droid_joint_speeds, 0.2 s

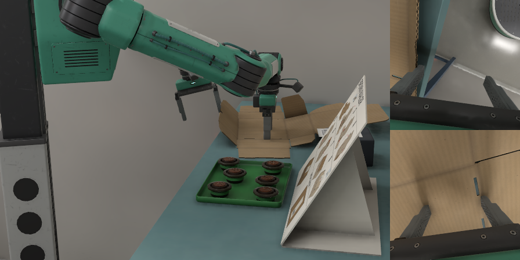R joints 64 -1 -84 65 -117 84 -95, 594 108 895, 1 0 -100, -33 -94 0, 91. L joints 38 63 -68 130 46 -76 -39, 417 266 923, 23 -6 -97, -94 24 -23, 108. Torso joints 765. Base. Camera 37 -1740 1475, 17 94 -29, 98 -18 -2

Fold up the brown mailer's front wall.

[0.00, 0.00, 0.00, 0.01, 0.00, 0.00, 0.00, 0.17, 0.54, -0.32, -0.02, -0.38, 0.67, -0.46, -0.25, 0.00, -0.002, 0.000, 0.000, 0.00]
